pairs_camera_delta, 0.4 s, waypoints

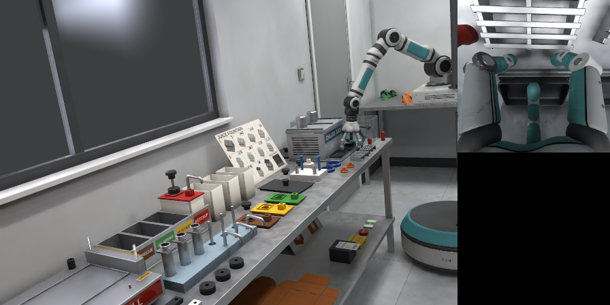R 700 -35 2445, 6 96 26, -100 7 -3, 90, tips 0 -57 147, 54 -18 146, 50 68 147, 11 -15 113, -80 -26 147. Base. Camera 616, -14 -97 -21

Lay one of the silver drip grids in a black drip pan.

position x=-1 y=-28 z=-8 grip=+1 thumb thumb_x=+0 thumb_y=+0 thumb_z=+0 index index_x=-1 index_y=+0 index_z=+0 middle middle_x=+0 middle_y=+0 middle_z=+0 ring ring_x=+0 ring_y=+0 ring_z=-1 little little_x=+0 little_y=+0 little_z=+0 | base forward=+0 left=-1 turn_left=+0.0
